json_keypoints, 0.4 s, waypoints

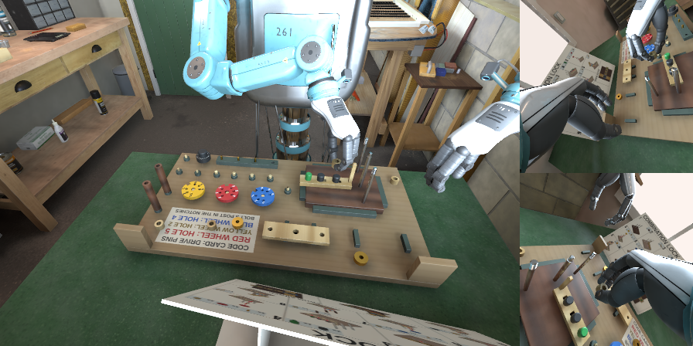R 459 103 940, 6 3 -100, 89 46 6, 11, tips 15 33 124, 24 58 125, 6 61 125. L 546 278 987, 0 0 -100, -57 82 0, 42, tips 15 -18 125, 24 -75 126, 6 -75 125. Base. Camera 925 5 1306, -74 -12 -66, -14 99 -3
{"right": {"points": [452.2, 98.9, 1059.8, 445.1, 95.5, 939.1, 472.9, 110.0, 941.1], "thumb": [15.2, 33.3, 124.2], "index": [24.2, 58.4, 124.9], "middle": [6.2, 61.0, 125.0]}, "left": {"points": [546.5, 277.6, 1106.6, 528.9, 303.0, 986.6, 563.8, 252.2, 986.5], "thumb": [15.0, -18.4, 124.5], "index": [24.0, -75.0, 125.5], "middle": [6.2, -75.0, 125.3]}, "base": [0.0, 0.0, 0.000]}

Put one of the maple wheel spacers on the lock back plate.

{"right": {"points": [425.5, 161.5, 1090.7, 423.5, 160.5, 970.3, 440.9, 170.3, 971.6], "thumb": [16.1, 45.4, 120.3], "index": [23.4, 54.6, 124.0], "middle": [6.2, 54.9, 122.4]}, "left": {"points": [546.0, 276.6, 1106.7, 528.3, 302.8, 986.8, 563.6, 251.0, 986.6], "thumb": [15.1, -18.0, 124.7], "index": [24.2, -74.8, 125.7], "middle": [6.2, -75.5, 125.7]}, "base": [-0.1, -0.5, 0.000]}
